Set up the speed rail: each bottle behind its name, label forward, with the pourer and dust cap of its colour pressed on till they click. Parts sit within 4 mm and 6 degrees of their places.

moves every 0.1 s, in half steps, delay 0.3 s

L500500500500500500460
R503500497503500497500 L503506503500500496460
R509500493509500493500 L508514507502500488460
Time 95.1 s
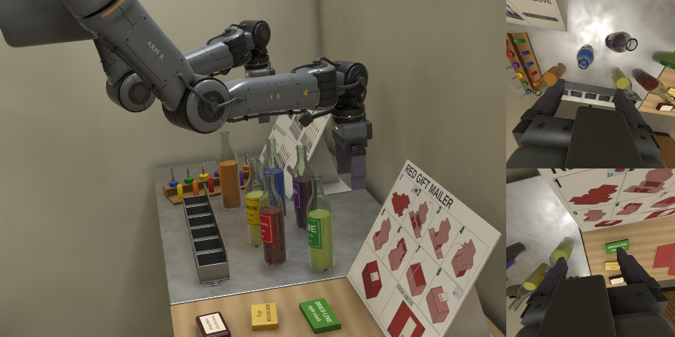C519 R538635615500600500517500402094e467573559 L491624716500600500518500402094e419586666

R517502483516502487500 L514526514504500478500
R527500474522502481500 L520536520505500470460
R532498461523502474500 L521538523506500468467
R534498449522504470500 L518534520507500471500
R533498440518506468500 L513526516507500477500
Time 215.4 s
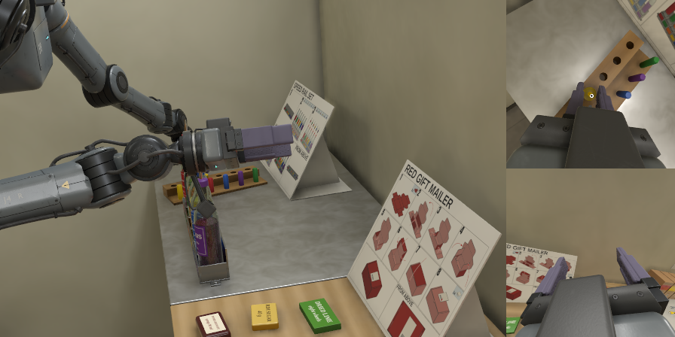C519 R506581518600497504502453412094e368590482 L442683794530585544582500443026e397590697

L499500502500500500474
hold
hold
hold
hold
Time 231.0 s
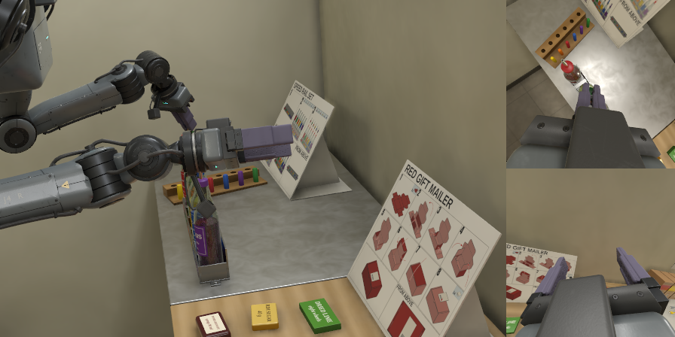C519 R506581518600497504502453412094e368590482 L444628721530585543582500443007e347603663

L499516497
L497516497
L495522496
L495528496497498501500
L495532496
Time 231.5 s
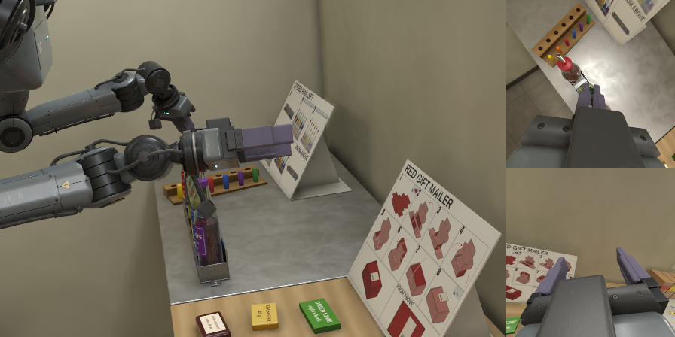C519 R506581518600497504502453412094e368590482 L444634721531585544582500442007e345603663

L493536495
L494538493
L494540493
L494542493
hold
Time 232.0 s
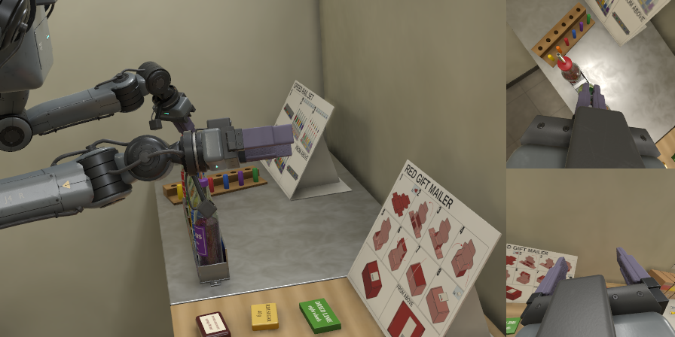C519 R506581519600496504502453412094e368590482 L444634721531585544582500443007e344603663

hold
hold
L499506497
L500508500497500503510
L502508501497500501507
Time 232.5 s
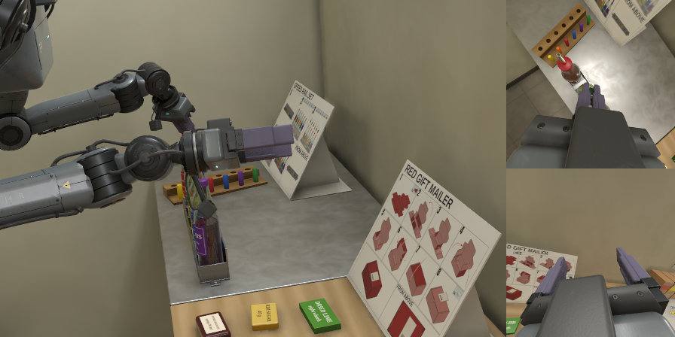C519 R506582519600497504502453412094e368590482 L444634721531584544582500443007e343602664

hold
hold
L500506500500500500500
hold
L498502499500500500512
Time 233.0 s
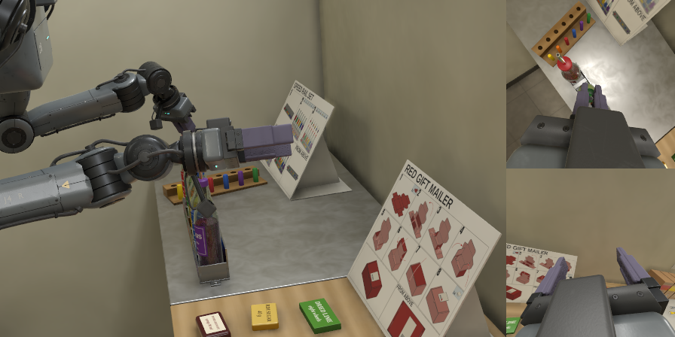C519 R506581518600497504502453412094e368590482 L444634721530585543582500443014e345603663

L498488499
L498468499
L502452501
L502446501
L500458500
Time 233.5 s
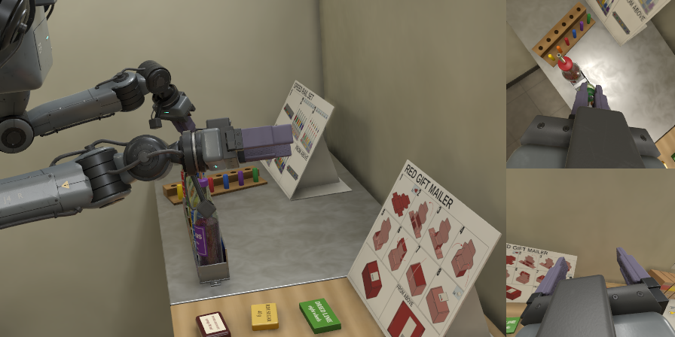C519 R506581518600497504502453412094e368590482 L444633721530585543582500443015e345603663

L500476500
L500490500
hold
L500500500
hold
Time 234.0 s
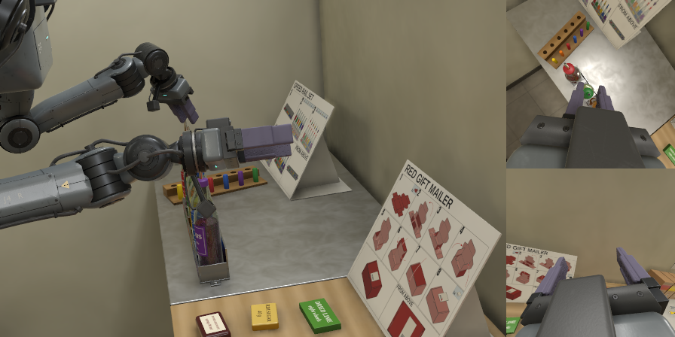C519 R506581518600497504502453412094e368590482 L444622721530585543582500443026e348604664

B501500500
B507500500
B519500500
B533500500
B545500499
B554500499
B559500499
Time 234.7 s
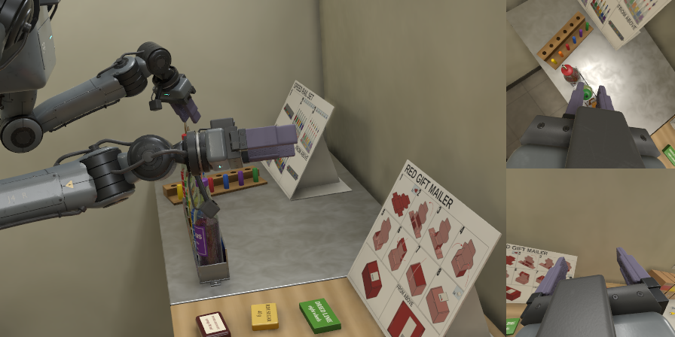C519 R509582519600497504502453412094e372590483 L447622721530585543582500443026e352604665

B560500499
B558500500
B553500500
B545500499
B534500499
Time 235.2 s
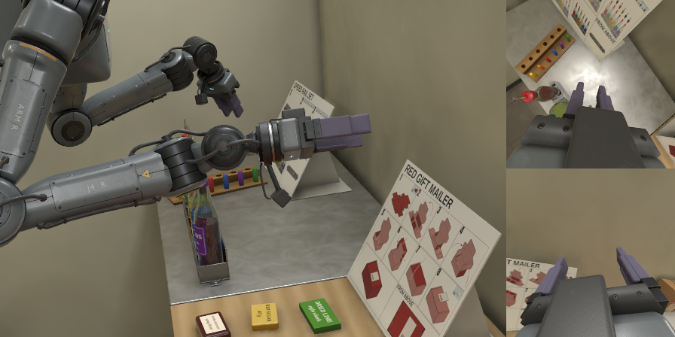C519 R538581524600496504502453412094e400590488 L477622727530585543582500443026e381604670

B520500500
B507500500
hold
hold
hold
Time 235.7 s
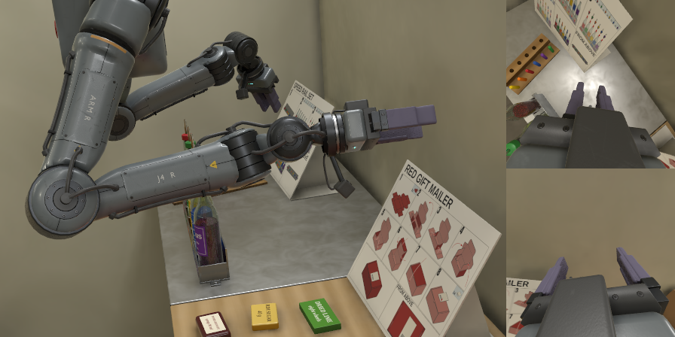C519 R560581527600496504502453412094e422590492 L500622731530585543582500443026e403604674

hold
hold
L499502502500498500505
L495508513500492500500
L488518525500486500500
